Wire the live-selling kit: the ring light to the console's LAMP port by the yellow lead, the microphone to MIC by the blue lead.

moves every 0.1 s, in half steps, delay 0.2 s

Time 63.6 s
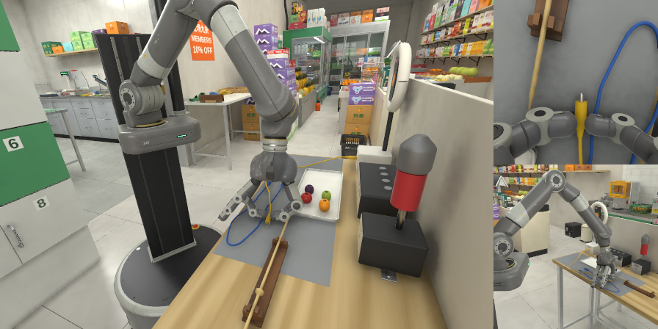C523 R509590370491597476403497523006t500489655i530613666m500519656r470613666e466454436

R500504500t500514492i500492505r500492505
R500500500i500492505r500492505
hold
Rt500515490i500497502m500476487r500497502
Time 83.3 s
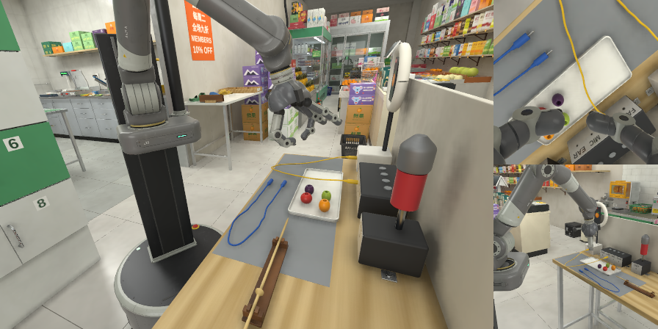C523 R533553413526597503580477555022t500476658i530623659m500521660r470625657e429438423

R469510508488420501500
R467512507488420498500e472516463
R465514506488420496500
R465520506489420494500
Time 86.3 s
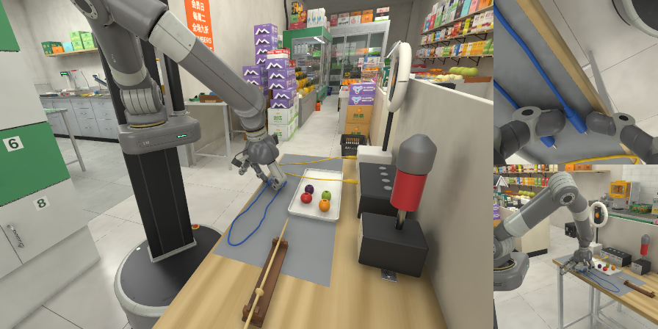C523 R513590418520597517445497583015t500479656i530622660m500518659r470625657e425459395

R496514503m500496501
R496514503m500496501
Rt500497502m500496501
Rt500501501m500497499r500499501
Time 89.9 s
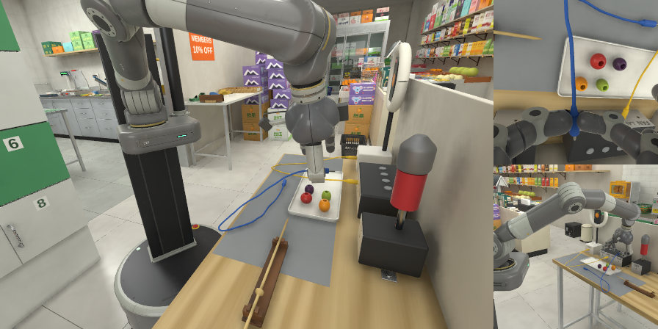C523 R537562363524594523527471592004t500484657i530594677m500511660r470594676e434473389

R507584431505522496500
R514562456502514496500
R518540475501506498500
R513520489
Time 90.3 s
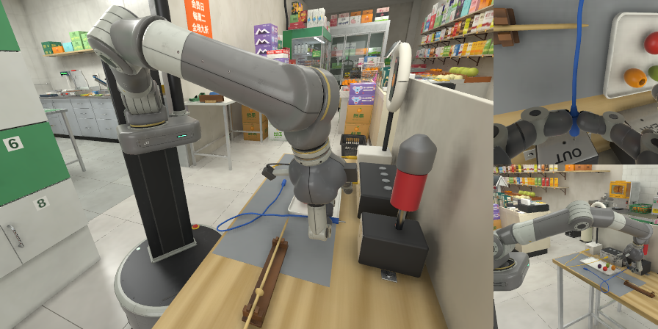C523 R538580349530593524541465584004t500484657i530594677m500511660r470594677e438488383

Rt500513493i500499500m500478485r500499500
Rt500509495i500496502m500483489r500495502
Rt500506497m500488493
R502500501i500499501r500499500
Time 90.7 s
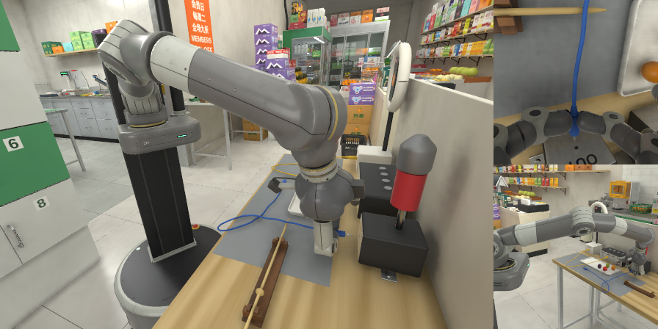C523 R540582347530593523541465584004t500484657i530592677m500511660r470592677e440491383

Ri500501499r500502499
hold
R503500499t500507496i500502499r500503499
R510498498498500499500
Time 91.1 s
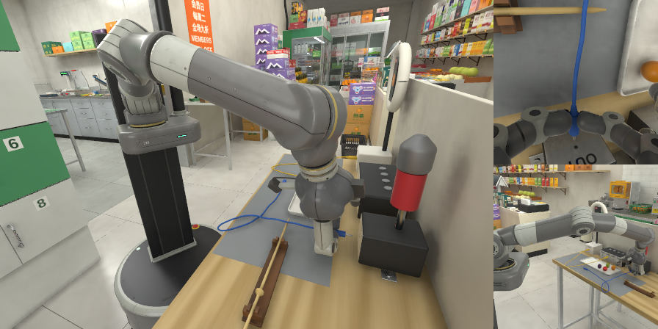C523 R540582347530593523541465584004t500484657i530592677m500511660r470592677e440491383

R515496497
R515496497
R511500497
R509500496
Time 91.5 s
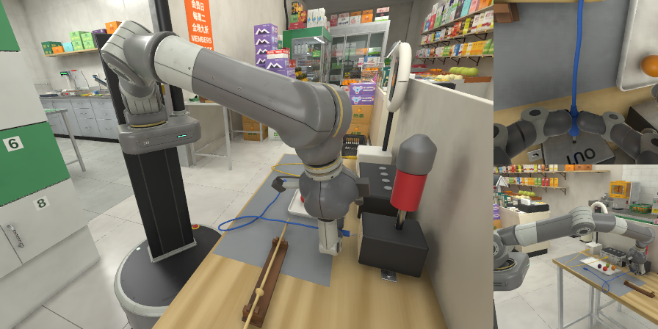C523 R543582347530593523541466584004t500484657i530594677m500511660r470594677e442492384

R507500495
R505500498i500501499m500488492
R503498499498500499500t500509495m500485490
Rt500511493m500482488
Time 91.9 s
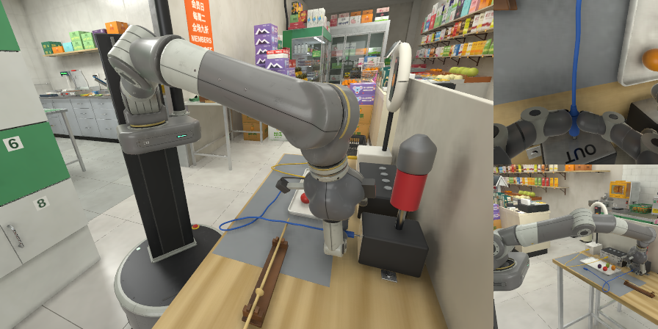C523 R544582346530593523541466584004t500484657i530594677m500511660r470594677e444494384

Rt500512492i500501500m500480486
R504498497t500515491m500476483
R506498497t500516490m500475482
R509498496
R512496495t500517489m500473481
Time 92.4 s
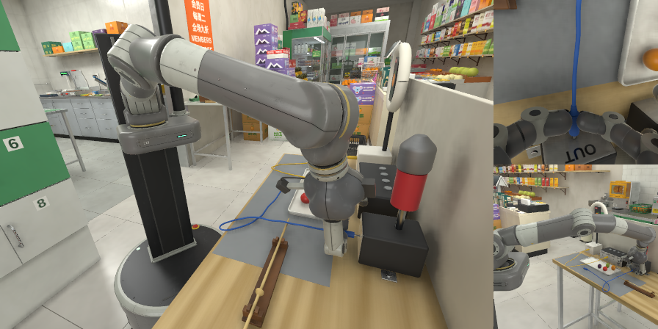C523 R545582346530593522541466584004t500484657i530595676m500511660r470594677e444494384

R512496495
R514496494
R515496492
R518496491
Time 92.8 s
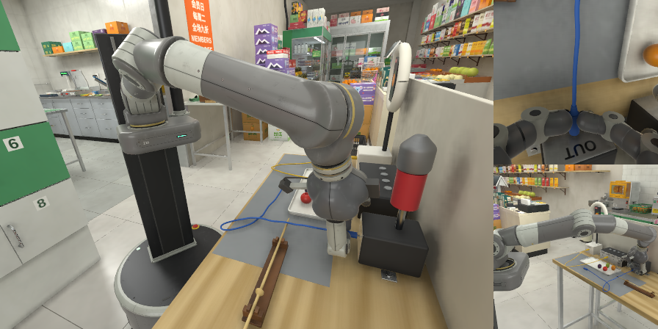C523 R546582345530593522542466584004t500484657i530595676m500511661r470594677e446496385

R514496494
hold
hold
R506498497
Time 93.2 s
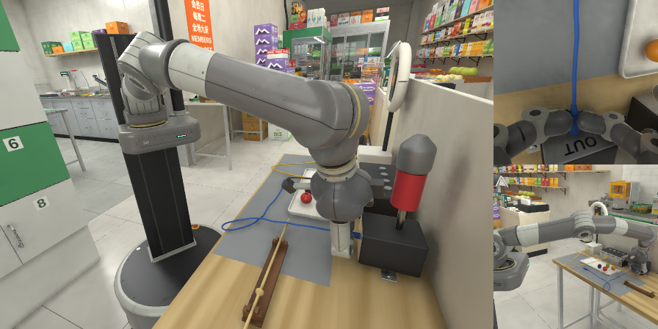C523 R547582345530593523542466584004t500484657i530595676m500511661r470594677e448497385

R503498499
R500498500
R499498502
R499500502
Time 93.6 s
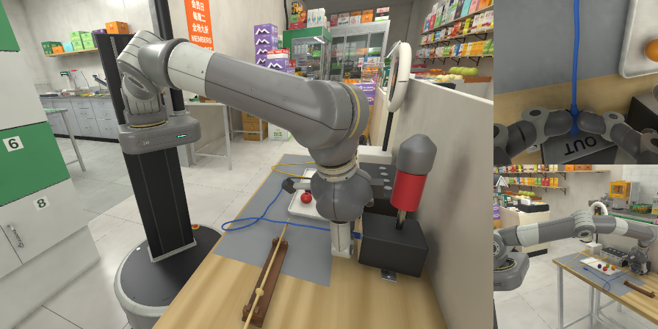C523 R547582345530593522541466585004t500484657i530595676m500511661r470594677e447496385

hold
hold
hold
Rt500509495m500485491
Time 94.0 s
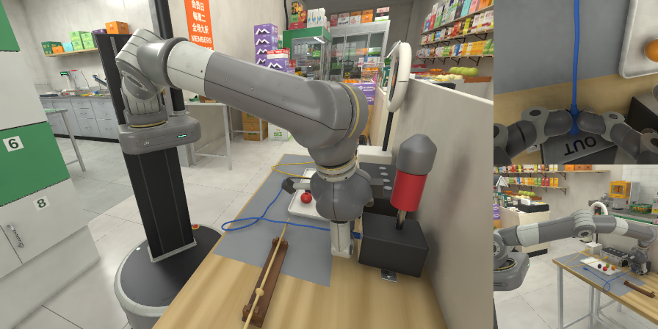C523 R547582345530593522541466585004t500484657i530595676m500511661r470594677e447496385

Rt500499500m500499500
Rt500498500m500501500
Rt500497500m500503500
Rt500496500m500504500
Rt500495500i500508496m500508500r500509496
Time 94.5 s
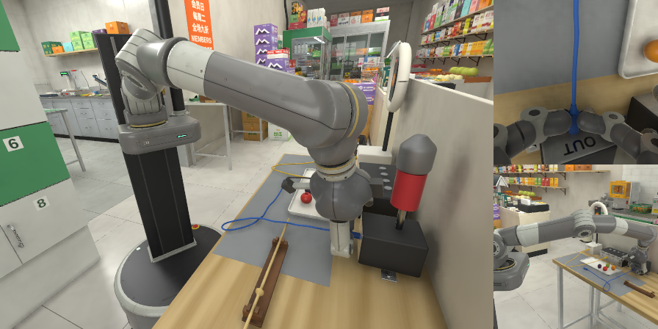C523 R547582345531593522541466585006t500482658i530595676m500512661r470594677e446496385

Rt500495500i500517491m500506500r500519490
Rt500499500i500517490m500504499r500523486
Rt500501500i500516489m500501499r500516489
Ri500514489r500517487
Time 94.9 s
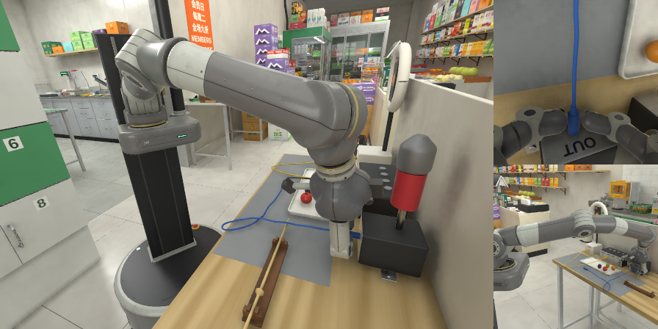C523 R546582345531593522541466585018t500478658i530606671m500519661r470603672e446496385

R496490503i500512491r500514489
R484476501500498500500r500508494
R473466517497488501500
R467468550492472503500i500501499e459446501
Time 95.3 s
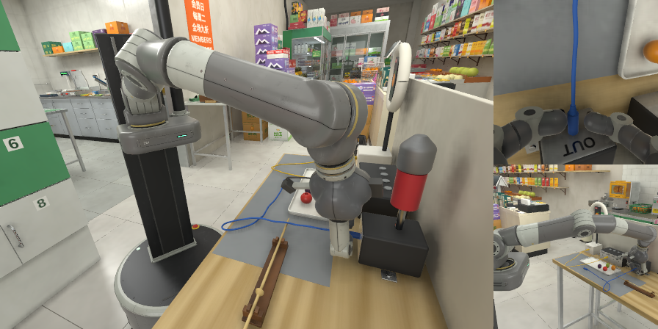C523 R545580345530593522541466585017t500479658i530624658m500519660r470625657e445493385

R465478583486456501500
R465490606484444501500
R466496616483438498500t500498500m500502500
R469498619484436496500
